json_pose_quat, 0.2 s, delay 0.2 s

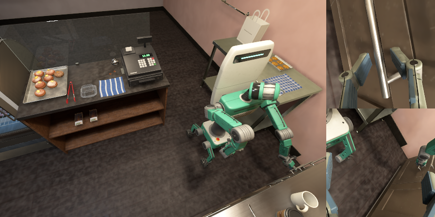R 296 -112 681, -20 84 -51, 71 48 51, 116. L 652 500 411, 66 47 -59, 66 1 75, 32. Base. Camera 551 -959 1921, -56 24 -80, 34 94 4
{"right": {"position": [0.296, -0.112, 0.681], "rotation": [0.271, -0.299, -0.816, -0.413], "gripper": 0.116}, "left": {"position": [0.652, 0.500, 0.411], "rotation": [0.126, 0.554, 0.698, 0.436], "gripper": 0.032}, "base": [0.000, 0.000, 0.000]}

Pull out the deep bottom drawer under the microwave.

{"right": {"position": [0.295, -0.112, 0.681]}, "left": {"position": [0.652, 0.501, 0.411], "rotation": [0.127, 0.555, 0.697, 0.436], "gripper": 0.001}}
